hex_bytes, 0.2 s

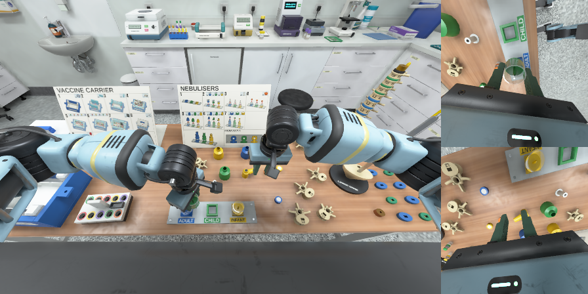R 138 439 257, -2 100 0, -100 -2 -1, 28. L -92 479 172, -1 100 -1, -43 -1 -90, 41. Base. Head 0 50. Camera 593, 0 77 64, 100 0 0

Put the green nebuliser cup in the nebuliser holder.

74D7707EC80680890DBE79C874488481980D6E2A9D800800800800800
